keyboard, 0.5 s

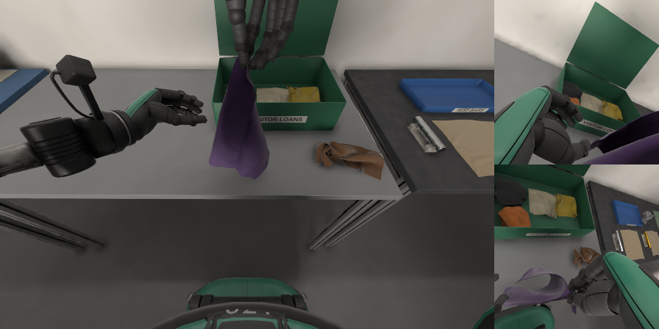R 0 131 294, -11 96 -25, 68 25 69, 0, tips 15 43 125, 24 52 126, 4 50 125, -13 47 122, -28 49 109. L -103 253 323, 86 42 29, 32 0 -95, 28, tips 15 -25 124, 21 -68 125, 4 -68 125, -13 -69 122, -28 -71 109. Base. Head 0 46. Camera 474, 0 81 59, 100 0 0

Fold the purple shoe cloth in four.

L> d19 f13 w4 x4 thumb 0 -3 0 index 0 2 0 middle 0 1 0 ring 0 1 0 little 0 1 0
